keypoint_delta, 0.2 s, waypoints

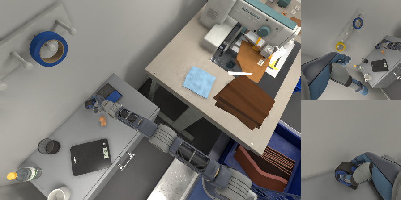R -273 1033 341, -74 66 -13, -17 0 98, 26, tips 14 20 104, 16 58 105, 4 58 105, -11 57 102. L -60 356 -138, 0 100 0, 79 0 -62, 81, tips 13 10 103, 18 -89 104, 3 -89 105, -11 -90 102. Camera 1895, 9 94 34, 100 -9 0

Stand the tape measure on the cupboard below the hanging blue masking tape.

R500504501498500513503500485t500535485i502477491m501491497r501495498 L500500500500500500500500500
